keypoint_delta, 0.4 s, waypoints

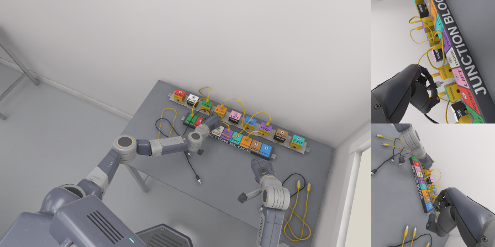R 265 1009 322, 23 96 14, -23 -9 97, 11, tips 17 29 106, 18 65 108, 6 43 74, -10 40 66, -21 39 59. L 92 1131 674, -13 45 88, -99 1 -16, 3, tips 19 -34 106, 19 -58 107, 6 -45 61, -10 -44 55, -23 -42 50. Base. Camera 1236, -3 87 49, 100 3 0

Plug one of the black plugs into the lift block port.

R500500500499500504501501495t500501500i500500500m500500501r500500500l500500500 L499503499507497503498498501t501491496i501509495m500500501r500501500l501500500 B500500500
